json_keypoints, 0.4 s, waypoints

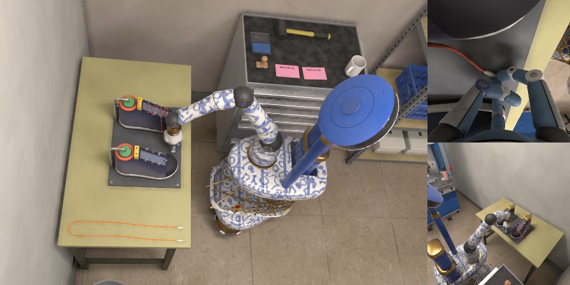R 522 4 12, -7 2 -100, -92 39 7, 13, tips 0 28 103, 8 0 134, -7 0 134. Base. Camera 627 930 1962, -14 -44 -89, -99 -2 17
{"arm": {"points": [529.5, 0.8, 132.0, 536.9, -2.6, 11.1, 506.4, 10.1, 13.4], "thumb": [0.0, 28.1, 103.0], "index": [8.3, 0.2, 134.3], "middle": [-7.3, 0.0, 134.3]}, "base": [0.0, 0.0, 0.000]}

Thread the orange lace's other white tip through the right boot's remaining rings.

{"arm": {"points": [528.9, 1.1, 148.5, 534.9, -2.6, 27.8, 509.0, 10.2, 29.6], "thumb": [0.0, 0.1, 123.4], "index": [16.4, 7.6, 133.2], "middle": [-15.4, 7.4, 133.3]}, "base": [0.1, 0.0, 0.000]}
